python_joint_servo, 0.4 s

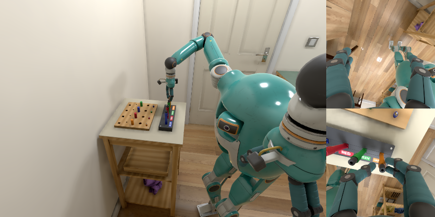R joints 83 126 -79 134 -77 71 -58, 269 -436 960, -1 -1 -100, -10 -99 1, 20, tips 0 -19 146, 12 18 146, -12 18 146. L joints 28 127 15 106 -47 103 -60, 317 371 1203, 0 0 -100, 0 -100 0, 126, tips 0 75 145, 12 -74 147, -12 -74 147. Torso joints 457. Base. Camera 562 499 1525, -21 -81 -55, -97 26 -1
right.servo_j([1.442, 2.204, -1.379, 2.342, -1.336, 1.240, -1.013])
right.gripper.move(0.020)
right.move_thumb(0.000, -0.019, 0.146)
right.move_index(0.012, 0.018, 0.146)
right.move_middle(-0.012, 0.018, 0.146)
left.servo_j([0.482, 2.209, 0.261, 1.850, -0.814, 1.796, -1.042])
left.gripper.move(0.126)
left.move_thumb(0.000, 0.075, 0.145)
left.move_index(0.012, -0.074, 0.147)
left.move_middle(-0.012, -0.074, 0.147)
torso.move(0.457)
base.move(0.000, 0.000, 0.000)

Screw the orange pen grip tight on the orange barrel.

right.servo_j([1.470, 2.223, -1.412, 2.351, -1.346, 1.234, -1.971])
right.gripper.move(0.021)
right.move_thumb(0.000, -0.020, 0.146)
right.move_middle(-0.012, 0.017, 0.147)
left.servo_j([0.485, 2.209, 0.260, 1.850, -0.814, 1.797, -1.041])
